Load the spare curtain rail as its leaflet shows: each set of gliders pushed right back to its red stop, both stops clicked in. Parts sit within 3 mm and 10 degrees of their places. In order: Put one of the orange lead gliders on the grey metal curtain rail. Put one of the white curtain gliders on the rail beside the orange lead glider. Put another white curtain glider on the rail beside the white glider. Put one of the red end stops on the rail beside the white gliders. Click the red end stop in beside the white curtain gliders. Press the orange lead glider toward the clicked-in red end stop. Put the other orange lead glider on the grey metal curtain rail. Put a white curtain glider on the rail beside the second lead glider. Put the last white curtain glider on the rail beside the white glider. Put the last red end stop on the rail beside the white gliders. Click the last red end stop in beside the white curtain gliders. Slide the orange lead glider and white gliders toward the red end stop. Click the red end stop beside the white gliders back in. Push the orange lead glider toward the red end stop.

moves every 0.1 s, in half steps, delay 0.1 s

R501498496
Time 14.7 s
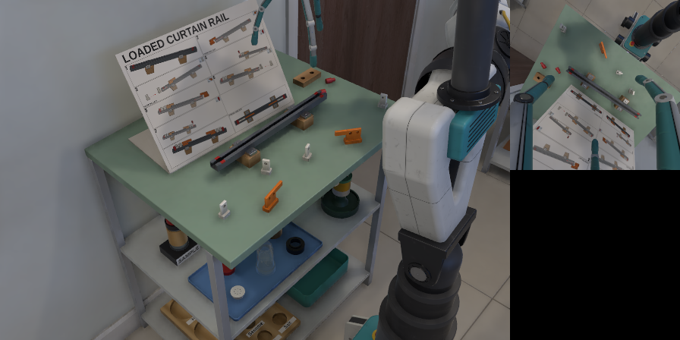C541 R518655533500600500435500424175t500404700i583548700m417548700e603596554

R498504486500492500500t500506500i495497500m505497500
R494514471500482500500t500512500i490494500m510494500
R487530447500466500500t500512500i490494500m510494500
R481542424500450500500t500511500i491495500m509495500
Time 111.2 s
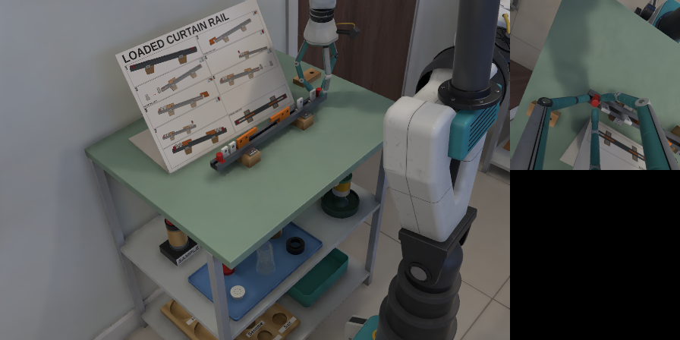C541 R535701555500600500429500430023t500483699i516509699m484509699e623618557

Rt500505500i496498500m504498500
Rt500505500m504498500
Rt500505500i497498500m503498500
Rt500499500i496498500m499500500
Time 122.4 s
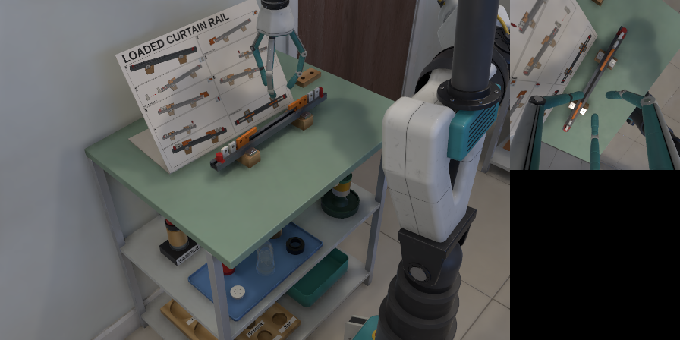C541 R506676521500600500571500429050t500468699i527516700m473515699e587602555

hold
R512506513500494500500t500503500i497498500m502499500
R527514530500486500500t500505500i495497500m504498500
R549524555500478500500t500505500e570526514
R564530571500470500500t500505500i497498500m504498500
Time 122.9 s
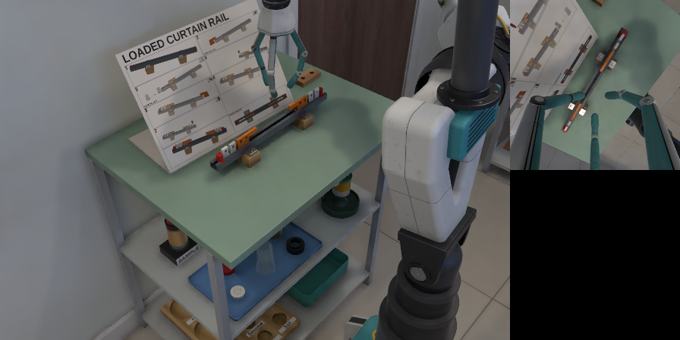C541 R508677524500600500574500432043t500472699i523513700m475514699e592604556

R576536585500464500500t500502500i497498499m502499500
R582540591500460500500t500506498i491495497m508496498
R585542597502458499500t500501500i499499500m501500500
R585542597502456499500i502501501m500500501
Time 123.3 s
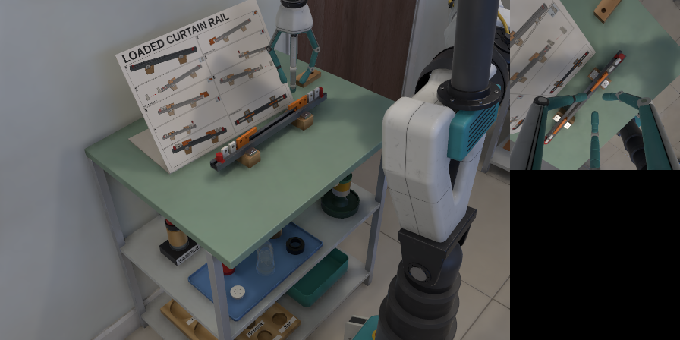C541 R520683538500600499586500448030t500478698i517510698m481511698e609611558

R580540592502460499500
R571538582502464499500e582536489
R554538560502474499500t500499500e560528492
R535536536502482499500e540518493
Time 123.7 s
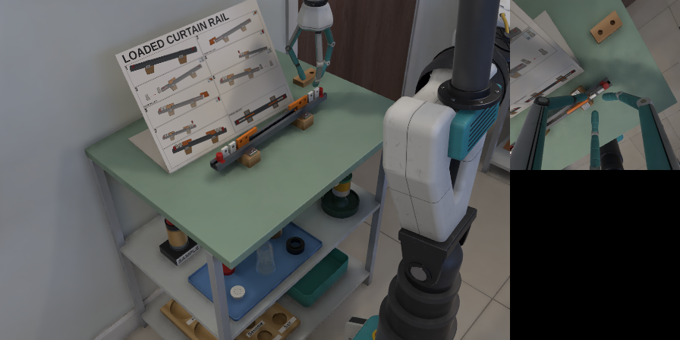C541 R532690553500600500595500468035t500476699i520512699m479512700e623618557

R517526516
R506512507
hold
hold
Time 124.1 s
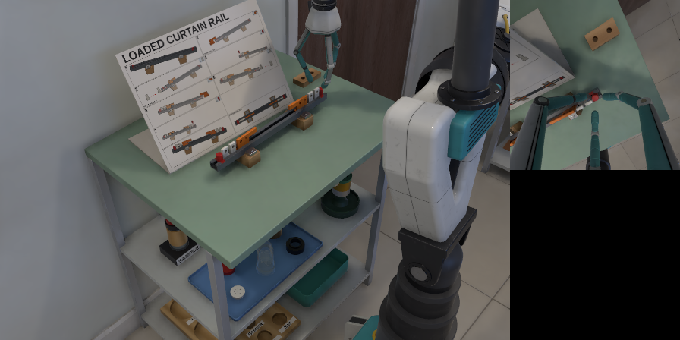C541 R536695556500600500597500474036t500475699i520512699m479512700e625619556

hold
hold
R499498496
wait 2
R499512498t500505500i496498500m505497500
R499528498500498500500
R499538498t500505500i496498500m505497500
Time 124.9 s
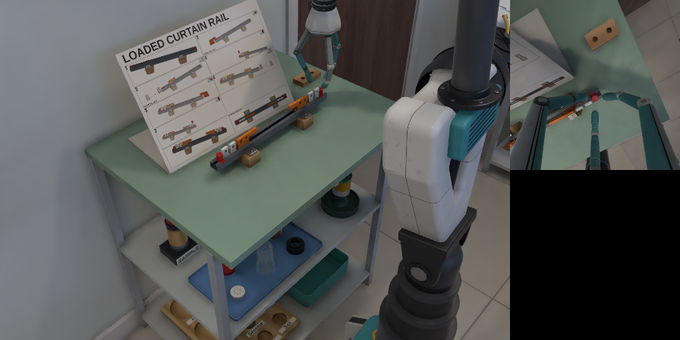C541 R536696556500600500597500474031t500478699i519511699m481511700e624619556

R499536498t500505500i496498500m505497500
R499524496500500500500t500505500i496498500m505497500
R501512496t500505500i496498500m505497500
Rt500505500i496497500m505497500
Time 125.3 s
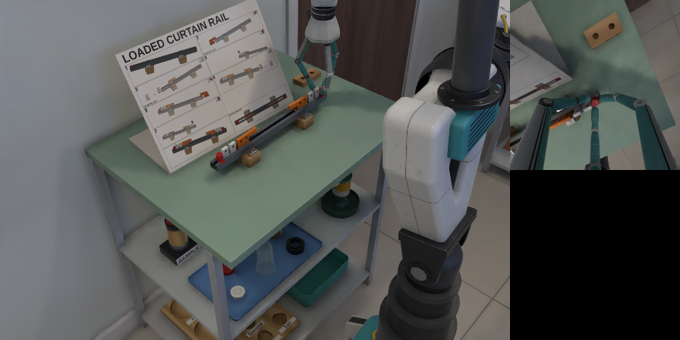C541 R536702556500600500597500475018t500484699i514508699m488507700e624621557

Rt500505500i496497500m501500500
Rt500501500i496497500
Rt500503498i495498498m506496497
Rt500509496i489494495m514492494
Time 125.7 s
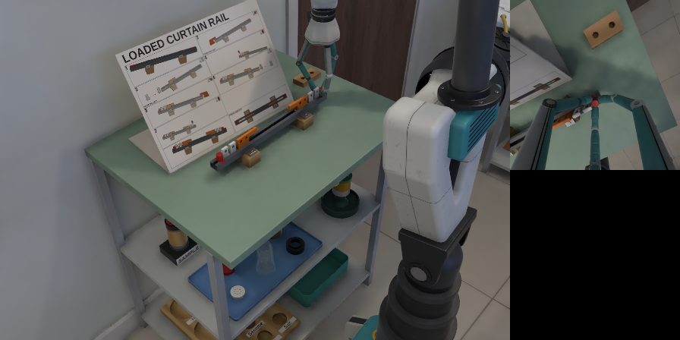C541 R536702556500600500597500474013t500487699i511506700m489507700e624621557

Rt500511496i487493494m516491494
hold
Rm514491495
hold
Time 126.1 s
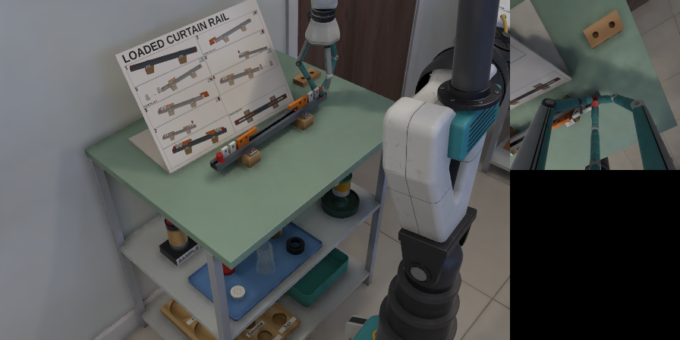C541 R536702556500600500597500474011t500488699i510506699m490506699e624621557

hold
R496496495
R493496491
R490496488
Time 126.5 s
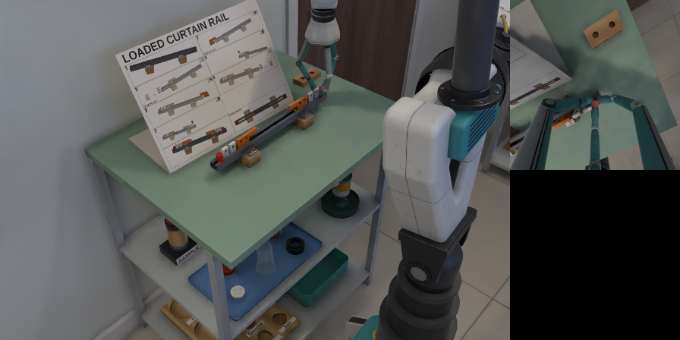C541 R535702556500600500597500474011t500488699i510506699m490506700e624621557

R490496488
R493498490
R496496495
R499492496t500510497i485490494m515489494
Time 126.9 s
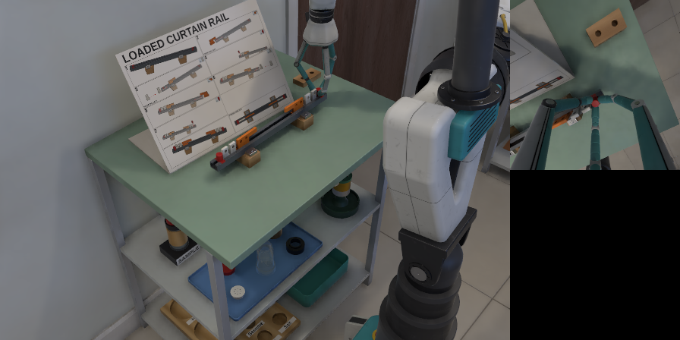C541 R534702555500600500597500474011t500489699i511507699m491507700e623621557

R502486499t500512496i483489492m517488492
R500478500499500496500t500513495i481488491m519487491
R498474501498500494500i481489492
R498480499t500509497i487493495m513491494
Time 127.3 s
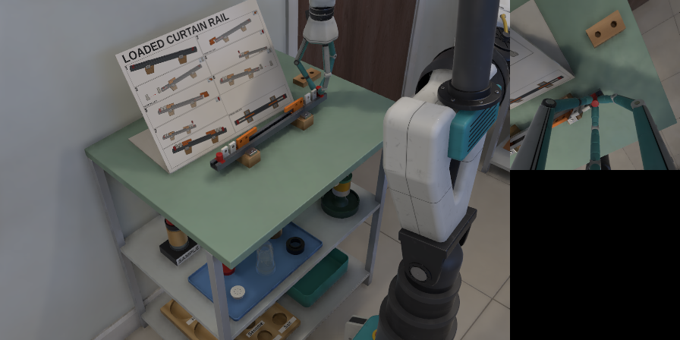C541 R534699555502600499597498475011t500488699i510506699m491506699e622620557

hold
hold
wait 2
R501504498
R503512497
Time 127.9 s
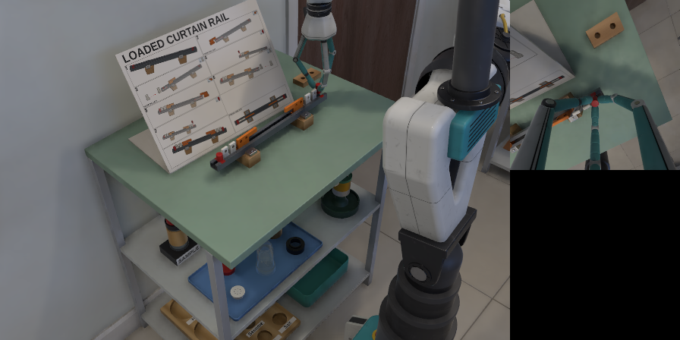C541 R534698555503600499597497474011t500488699i511506699m490506699e621619557

R503520497
R503524497
R501518498
hold
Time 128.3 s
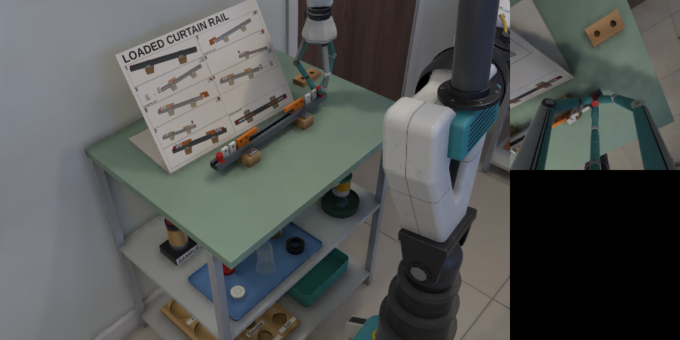C541 R535702555503600499597497474011t500488699i510506699m490506699e621621557

hold
Rt500511497i486492495m515489494
Rt500513496i484491494m517488493
Rt500514495i482489492m518487491
Rt500523490i471483485m530481484
Rt500535484i457475474m543473473
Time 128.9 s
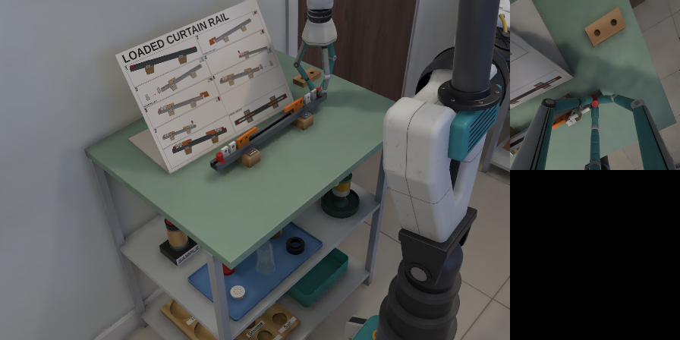C541 R535702555503600499597497474011t500488699i510506699m490506699e621621557

R501504498t500535483i457475473m544473472
R501508498i457474473
R501512498m544472471
R501516498
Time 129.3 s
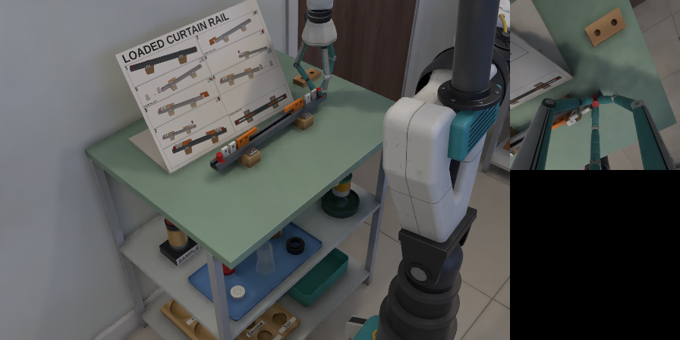C541 R535702555503600499597497474009t500490697i510507698m491506699e621621557

R501518498
R501518498
R501512498
R501506498t500534484m544473472
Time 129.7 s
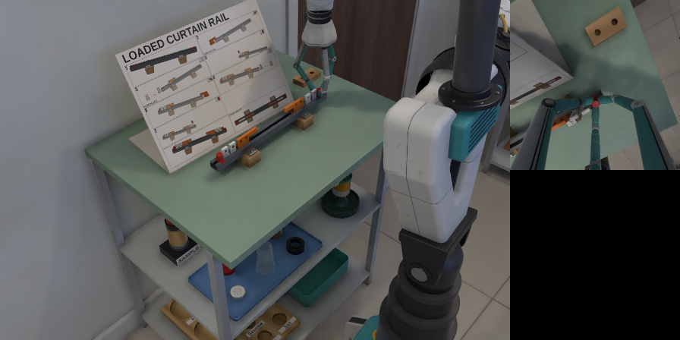C541 R534703555502600499597498474009t500490697i510507698m491506698e621621558

R501500498
R501492498
R501490498e504494499
Re501490498
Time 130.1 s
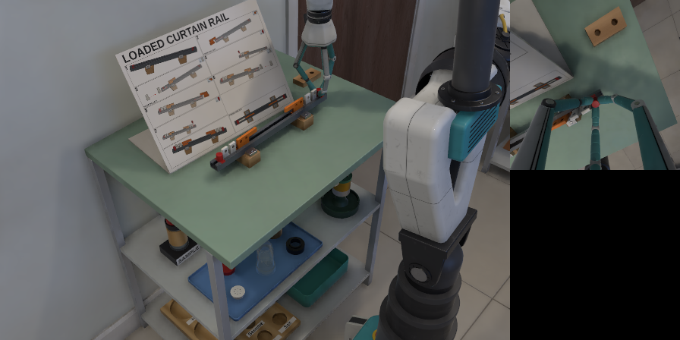C541 R535702555503600499597497474009t500490697i510507698m491506699e621621557

Rt500531486i461477477m541476476
Rt500534483i457474473m544473471
hold
hold
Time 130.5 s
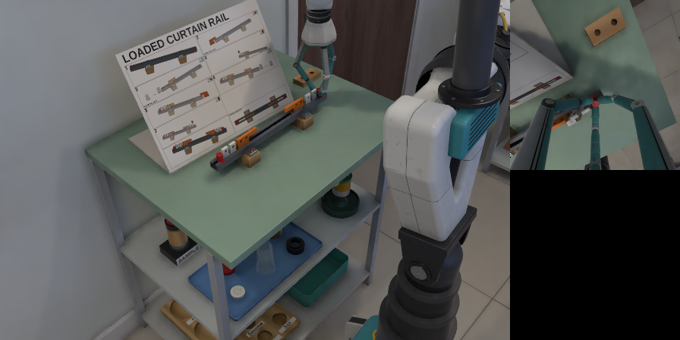C541 R535702555503600499597497474009t500490697i509506698m491506699e621620557

R501494498t500527489i467480482m535479481
R501498498t500509497i488493495m513493495
Rt500499500i501500500m499500500
R501496498t500499500i501501500m499501500
R501482498t500499500i501501500m499501500
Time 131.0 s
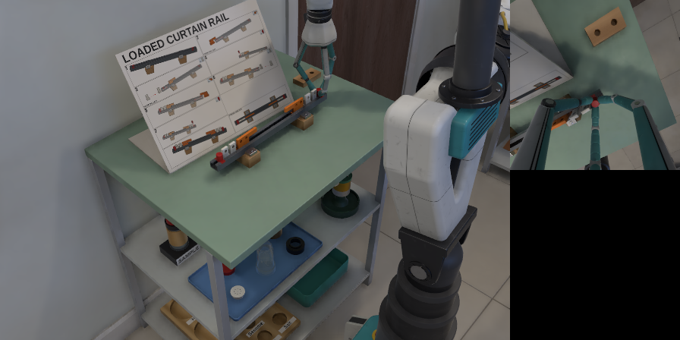C541 R535702555503600499597497474013t500487698i511507699m489507699e621620557

R499466498t500499500i501501500m499501500
R499456496t500495500i504502500m495503500
R501458496t500493500i505502500m494503499
R501470496t500495501m495502500
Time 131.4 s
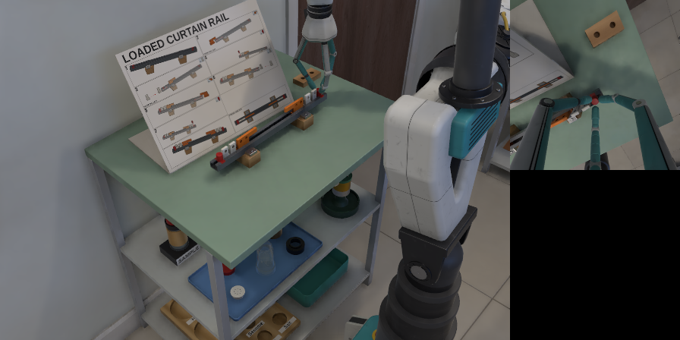C541 R535698555503600499597497474020t500484698i514509699m486509699e621619557

Ri503501501
hold
hold
Rt500499500
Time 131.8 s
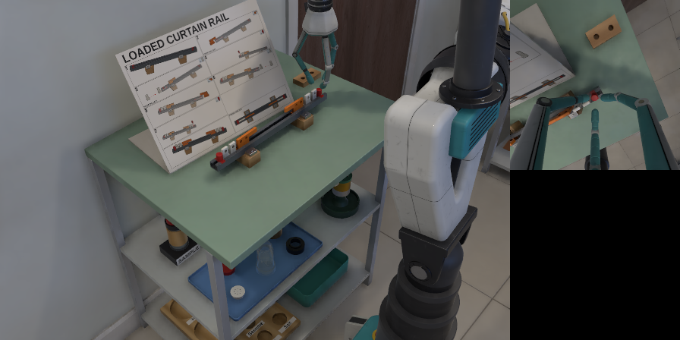C541 R535695555503600499597497474028t500480699i518510700m482510699e622618557

R499498498
R491498490500510500500t500504500i495497500m504497500
R480496479502526499500t500504500
R462494461502546499500t500504500i495497500m504497500
R446492442502568501500t500504500i495497500m504498500
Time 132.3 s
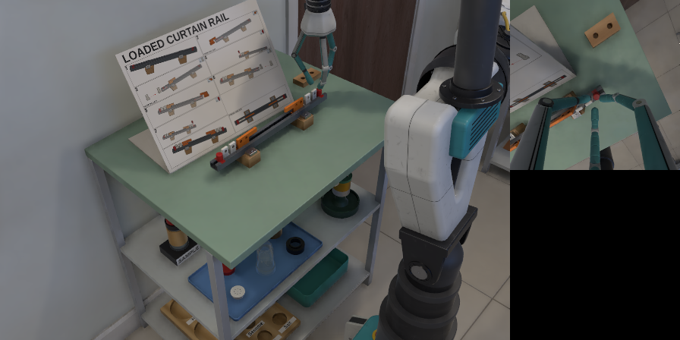C541 R532695553503600499593497464019t500484699i513508700m486508699e619617558

R434492429502584501500t500504500i495497500m504498500e434478508
R427492423502594501500t500504500i495497500m504498500e427476506
R424492420502598501500t500504500i495497500m504498500e416470503
R423492418501598504500t500504500i495497500m504498500
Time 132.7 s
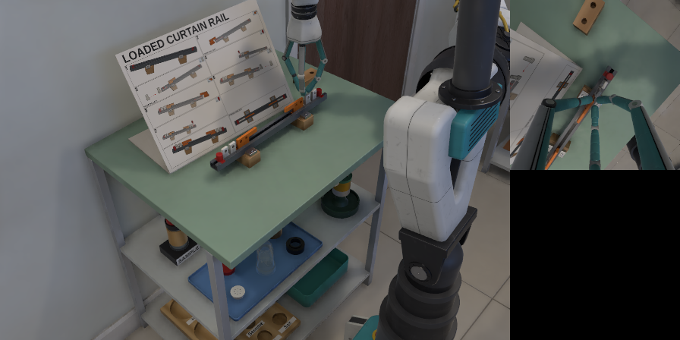C541 R521694542502600499565498424007t500489699i507504700m491505699e606613559

R428496422501586504500t500504500i495497499m504498500
R436508429501566504500t500504500m504498500
R452522449501542502500t500504501i498499500m505497500
R473538470t500505500
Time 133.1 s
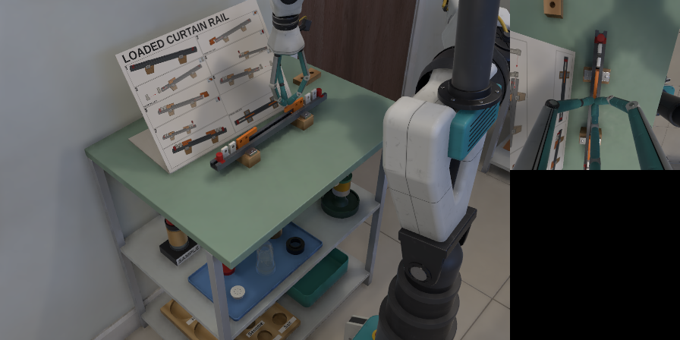C541 R510695531500600500530500404000t500493700i505503700m494503700e593610558

R496538493t500502499i497498499m503498499
R513526509t500506498i492495497m508495497
R519510517t500506498
R521502517
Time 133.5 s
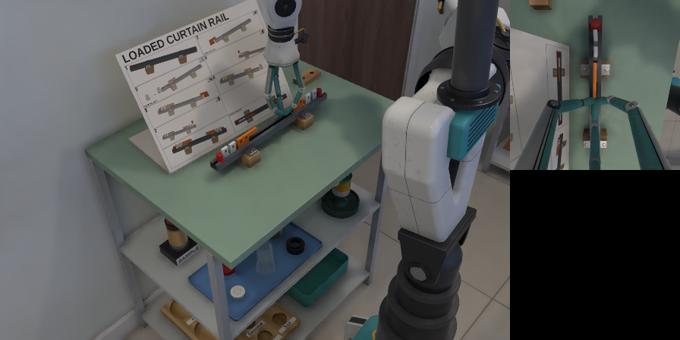C541 R510700531500600500526500403000t500494700i504502700m495503700e593613559

R516500512t500508497i490494495m510494495
Rt500512495i483490492m517491492
Rt500513495m517490492
Rt500514494i482488491m519489491
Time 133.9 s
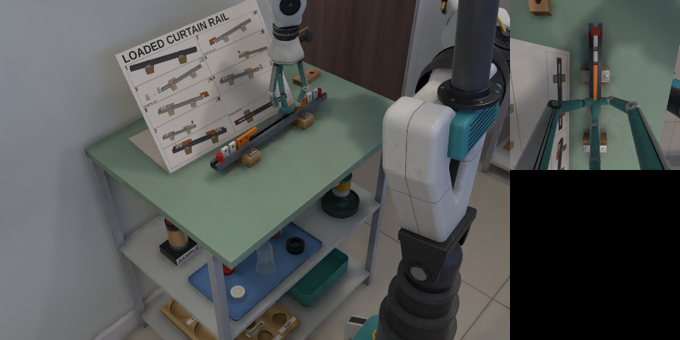C541 R512700532500600500526500404000t500495699i503503700m495503700e596613559

Ri481488490m520489490
hold
R501496498t500513495i482488491m519489491
R496482493t500504497i491494494m509495494
R492464486t500486500i510504498m491505498e491482496
R485434477t500475501i522512500m479512500e490468494
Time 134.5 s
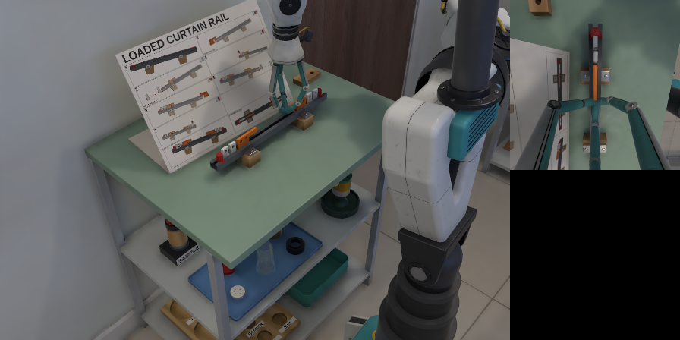C541 R512699532500600500526500403000t500495698i504503699m495502699e595612559

R483410467t500476501i523513501m478513501e482458488
R477398455m485509501e478454488
R475402447
R475420449t500499500
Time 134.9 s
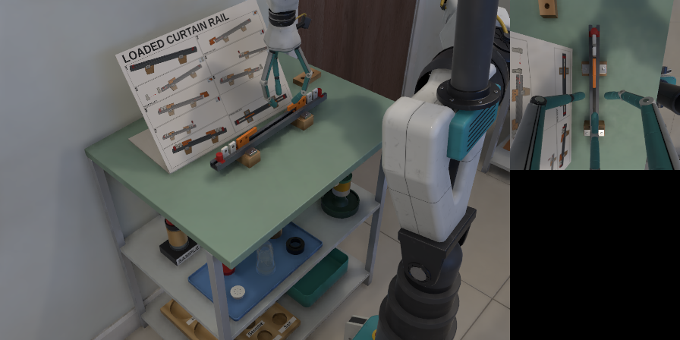C541 R509686527500600500526500403049t500469699i527515699m473515699e591605557

R480438458
R488460472
hold
hold
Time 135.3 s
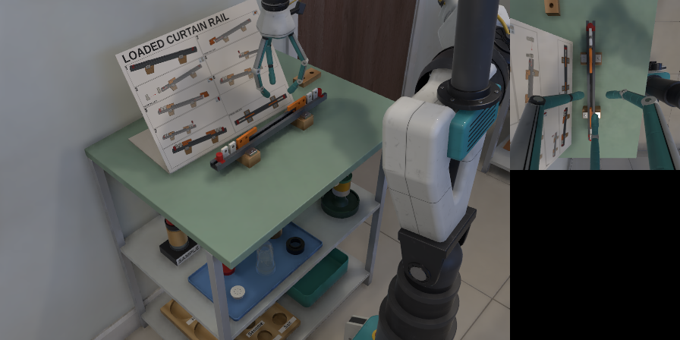C541 R506676521500600500526500403050t500469699i527516699m473515699e587601555

hold
R501498498
hold
hold
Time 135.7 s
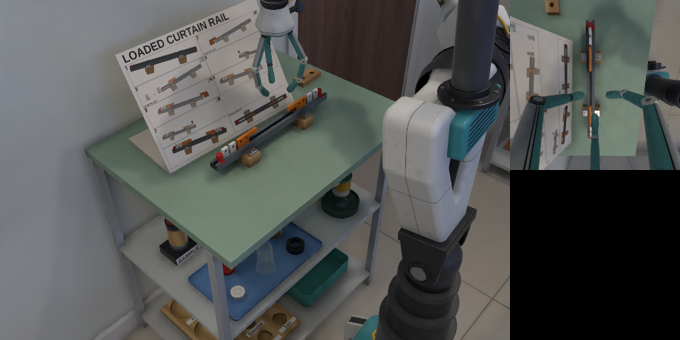C541 R505676521500600500526500403050t500469699i527516699m473515699e587601555

hold
hold
hold
hold
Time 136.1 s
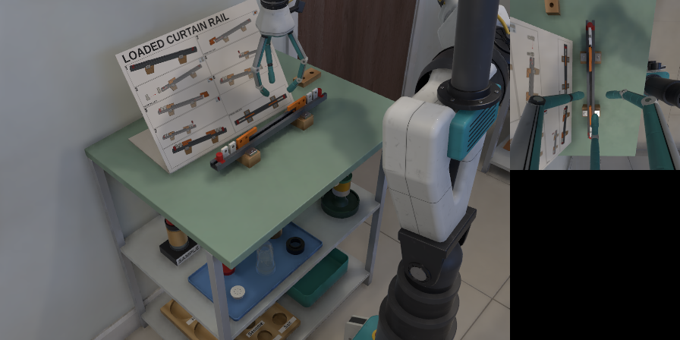C541 R506676521500600500526500403050t500469699i527516699m473515699e587601555

hold
R501498498
done
